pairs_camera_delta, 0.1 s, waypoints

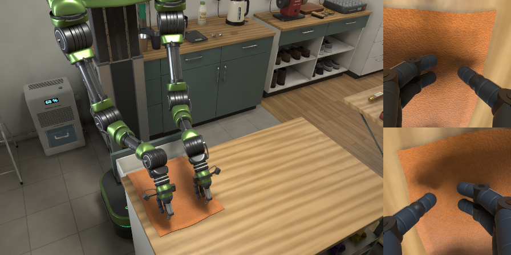R -101 344 1267, 4 85 52, -45 -45 77, 25, tips 0 -22 146, 12 20 147, -12 20 147. L 50 300 1328, 4 85 52, 45 45 -77, 24, tips 0 22 146, 12 -20 147, -12 -20 147. Base. Camera 1901, 2 -78 -62

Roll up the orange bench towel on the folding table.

R: position x=+0 y=+6 z=+5 rotation rx=+0.5 ry=-0.2 rz=+0.2 grip=+1 thumb thumb_x=+0 thumb_y=+0 thumb_z=+0 index index_x=+0 index_y=+1 index_z=+0 middle middle_x=+0 middle_y=+1 middle_z=+0 | L: position x=+0 y=+7 z=+5 rotation rx=+0.4 ry=-0.1 rz=+0.2 grip=-1 thumb thumb_x=+0 thumb_y=+0 thumb_z=+0 index index_x=+0 index_y=+0 index_z=+0 middle middle_x=+0 middle_y=-1 middle_z=+0 | base forward=+0 left=+0 turn_left=+0.0
